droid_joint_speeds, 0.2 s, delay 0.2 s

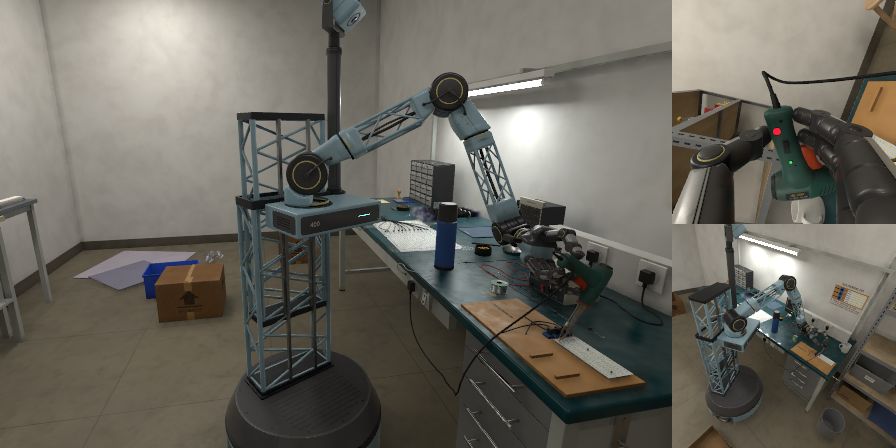R joints -51 56 -13 103 -99 73 -30, 783 275 225, 85 -53 -4, -14 -15 -98, 32, tips 0 -27 175, 30 19 178, 0 29 177, -30 63 179. Torso joints 512. Base. Camera 1114 -715 548, -76 60 -25, 62 78 0

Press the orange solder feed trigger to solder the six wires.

[0.04, -0.06, 0.05, 0.02, -0.02, 0.03, -0.04, 0.88, 0.000, 0.000, 0.000, 0.000, 0.000, 0.000, 0.000, 0.000, 0.000, 0.000, 0.000, 0.000, -0.001, 0.000, 0.000, 0.00]
